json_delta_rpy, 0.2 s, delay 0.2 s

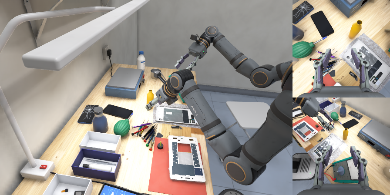R 606 0 956, 2 77 -64, 100 -3 0, 56. L 540 224 855, 58 1 -81, 6 -100 3, 62. Camera 21 672 1344, 66 -51 -55, -59 -81 4

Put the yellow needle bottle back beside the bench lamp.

{"right": {"position": {"x": 0.0, "y": -0.1, "z": 0.0}}, "left": {"position": {"x": 13.4, "y": -10.2, "z": 0.7}, "rotation": {"roll": 0.1, "pitch": -2.1, "yaw": -2.4}}}
